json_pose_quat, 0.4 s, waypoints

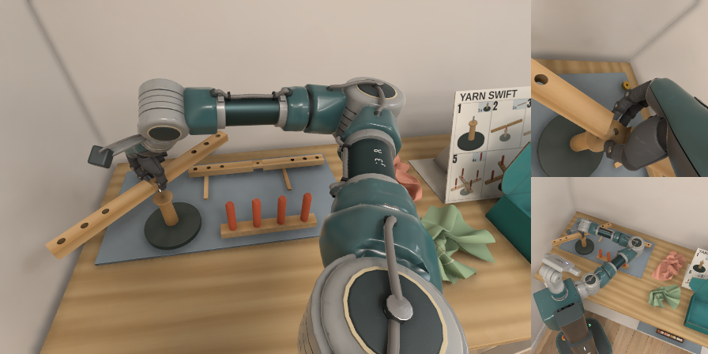R 509 -291 172, 0 -4 -100, 100 -9 0, 25, tips 15 26 124, 24 66 125, 6 66 126, -10 42 56, -22 42 51. Base. Head -58 43. Camera 96 -75 561, 39 -62 -69, -85 -53 0
{"arm": {"position": [0.509, -0.291, 0.172], "rotation": [0.014, 0.738, 0.675, -0.016], "gripper": 0.025, "thumb": [0.015, 0.026, 0.124], "index": [0.024, 0.066, 0.125], "middle": [0.006, 0.066, 0.126], "ring": [-0.010, 0.042, 0.056], "little": [-0.022, 0.042, 0.051]}, "base": [0.000, 0.000, 0.000], "head": [-1.013, 0.752]}

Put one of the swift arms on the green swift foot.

{"arm": {"position": [0.509, -0.291, 0.170], "rotation": [0.015, 0.738, 0.675, -0.018], "gripper": 0.010, "thumb": [0.017, 0.045, 0.119], "index": [0.023, 0.056, 0.123], "middle": [0.006, 0.055, 0.121], "ring": [-0.010, 0.042, 0.057], "little": [-0.021, 0.041, 0.052]}}
